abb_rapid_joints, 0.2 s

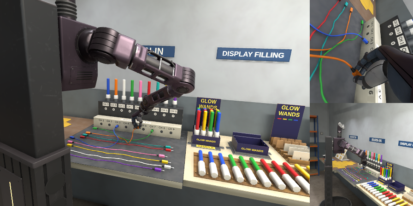R joints 65 46 -105 105 59 -24 -18, 434 -69 76, 25 -2 -97, 11 99 1, 7, tips 12 28 104, 20 48 105, 5 48 106, -8 35 47, -18 35 43. Torso joints 731. Base. Camera -379 -569 421, 88 43 -20, 45 -89 5
MoveAbsJ [65.4,45.9,-105.3,104.7,59.1,-24.4,-17.9], vmax, fine, tool0;
g_MoveTo 7.5;
Set_thumb [12.0,27.9,104.4];
Set_index [20.1,48.2,104.6];
Set_middle [5.1,47.8,105.5];
Set_ring [-8.1,35.4,47.3];
Set_little [-18.3,35.0,42.5];
Set_torso [730.8];
Set_base [0.0,0.0,0.0];

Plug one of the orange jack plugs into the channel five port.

MoveAbsJ [71.1,39.4,-112.3,100.4,74.7,-21.4,-33.6], vmax, fine, tool0;
g_MoveTo 0.0;
Set_thumb [13.2,41.2,99.8];
Set_index [19.1,42.7,102.8];
Set_middle [4.6,40.6,102.0];
Set_ring [-8.1,35.5,47.3];
Set_little [-18.1,35.0,42.4];
